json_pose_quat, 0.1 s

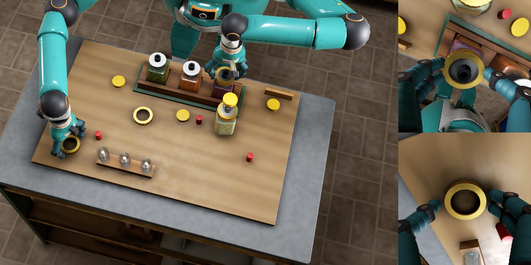R 667 -273 36, 1 1 -100, -98 21 -1, 68, tips 0 -43 146, 12 42 147, -12 42 147. L 374 123 151, -1 -1 -100, 38 -93 0, 51, tips 0 34 145, 12 -34 146, -12 -34 147. Base. Camera 1229 186 1479, -44 -6 -90, -25 97 6
{"right": {"position": [0.667, -0.273, 0.036], "rotation": [0.006, -0.627, 0.779, 0.001], "gripper": 0.068, "thumb": [0.000, -0.043, 0.146], "index": [0.012, 0.042, 0.147], "middle": [-0.012, 0.042, 0.147]}, "left": {"position": [0.374, 0.123, 0.151], "rotation": [0.003, 0.982, 0.191, -0.007], "gripper": 0.051, "thumb": [0.000, 0.034, 0.145], "index": [0.012, -0.034, 0.146], "middle": [-0.012, -0.034, 0.147]}, "base": [0.000, 0.000, 0.000]}

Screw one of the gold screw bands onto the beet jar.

{"right": {"gripper": 0.069, "middle": [-0.012, 0.043, 0.147]}, "left": {"position": [0.373, 0.123, 0.150], "rotation": [0.001, 0.999, -0.052, -0.008], "gripper": 0.036, "thumb": [0.000, 0.014, 0.141], "index": [0.012, -0.018, 0.143], "middle": [-0.012, -0.017, 0.144]}}
